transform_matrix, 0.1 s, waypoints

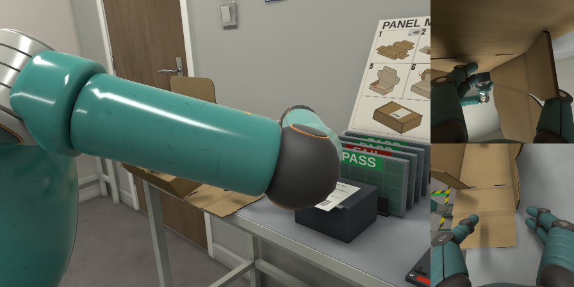R 506 -112 841, 0 72 -70, 100 -2 -1, 82, tips 0 -50 145, 12 49 146, -12 49 147. L 500 195 835, 39 -79 -47, 92 33 21, 83, tips 0 51 146, 12 -49 147, -12 -49 147. Base. Camera -34 -686 1192, 60 74 -31, 76 -65 -9
right matrix: 0.019 1.000 0.004 0.506 0.699 -0.016 0.715 -0.112 0.715 -0.011 -0.699 0.841; gripper: 0.082; thumb: 0.000 -0.050 0.145; index: 0.012 0.049 0.146; middle: -0.012 0.049 0.147
left matrix: 0.011 0.921 0.388 0.500 0.511 0.329 -0.794 0.195 -0.859 0.207 -0.468 0.835; gripper: 0.083; thumb: 0.000 0.051 0.146; index: 0.012 -0.049 0.147; middle: -0.012 -0.049 0.147
base: 0.000 0.000 0.000

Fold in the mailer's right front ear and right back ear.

right matrix: 0.008 1.000 -0.008 0.520 0.708 0.000 0.706 -0.092 0.706 -0.012 -0.708 0.840; gripper: 0.081; thumb: 0.000 -0.051 0.145; index: 0.012 0.050 0.147
left matrix: 0.024 0.918 0.395 0.497 0.533 0.322 -0.782 0.197 -0.846 0.229 -0.482 0.819; gripper: 0.085; thumb: 0.000 0.047 0.146; index: 0.012 -0.058 0.147; middle: -0.012 -0.049 0.146
